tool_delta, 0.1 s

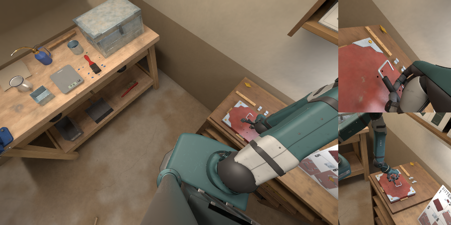R 527 824 238, 7 99 -8, 70 1 72, 1, tips 18 34 107, 18 56 109, 6 45 63. Camera 907, 0 93 36, 100 0 0

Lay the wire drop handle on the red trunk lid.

R499496503501501501499t500504498i501496497m500500500
